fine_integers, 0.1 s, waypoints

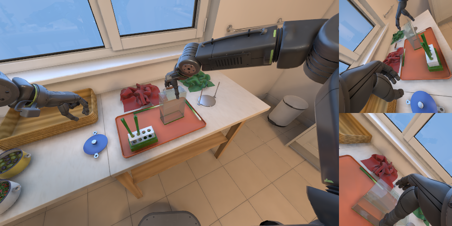R 587 -35 193, 0 0 -100, 90 43 0, 81, tips 13 -10 103, 18 89 104, 3 89 106, -10 90 102, -24 88 85. L 442 300 206, 0 0 -100, -85 52 0, 20, tips 13 -23 104, 20 -56 106, 5 -56 105, -8 -34 55, -18 -33 50. Base. Head -3 47. Camera 133 -2 534, 68 -3 -73, -5 -100 0
58673,-3468,19280,-16768,-26560,43,8060,1258,-1034,10317,1773,8894,10414,347,8942,10565,-1011,8966,10183,-2381,8750,8539,44166,29979,20605,-15349,27386,6,2042,1258,-2310,10433,1988,-5620,10576,504,-5604,10538,-804,-3401,5539,-1819,-3307,4975,0,0,0,-462,8186

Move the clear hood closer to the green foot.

58709,-3464,17205,-16657,-26590,119,8060,1263,-1022,10334,1745,8882,10425,327,8927,10534,-1014,8953,10200,-2371,8757,8534,44235,30047,20637,-15349,27388,7,2065,1262,-2342,10432,1989,-5663,10577,502,-5609,10536,-804,-3403,5551,-1808,-3307,4980,10,83,1,-338,8184
